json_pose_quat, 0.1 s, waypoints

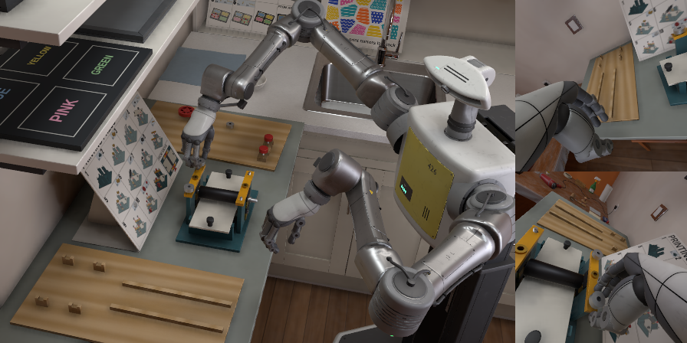R 621 -352 146, 0 -2 -100, 76 65 -1, 32, tips 15 26 134, 26 75 136, 7 75 136, -11 44 71. L 526 58 183, 0 -1 -100, -100 2 0, 30, tips 15 -28 134, 25 -74 135, 7 -73 135, -11 -74 131. Base. Camera 1001 1096 1235, -29 -75 -60, -95 32 6
{"right": {"position": [0.621, -0.352, 0.146], "rotation": [0.002, 0.419, 0.908, -0.008], "gripper": 0.032, "thumb": [0.015, 0.026, 0.134], "index": [0.026, 0.075, 0.136], "middle": [0.007, 0.075, 0.136], "ring": [-0.011, 0.044, 0.071]}, "left": {"position": [0.526, 0.058, 0.183], "rotation": [0.002, 0.698, -0.716, 0.003], "gripper": 0.030, "thumb": [0.015, -0.028, 0.134], "index": [0.025, -0.074, 0.135], "middle": [0.007, -0.073, 0.135], "ring": [-0.011, -0.074, 0.131]}, "base": [0.000, 0.000, 0.000]}

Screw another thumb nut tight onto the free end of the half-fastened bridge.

{"right": {"rotation": [-0.002, 0.240, 0.971, -0.006], "thumb": [0.014, 0.025, 0.135], "ring": [-0.011, 0.044, 0.070]}, "base": [0.000, 0.000, 0.001]}
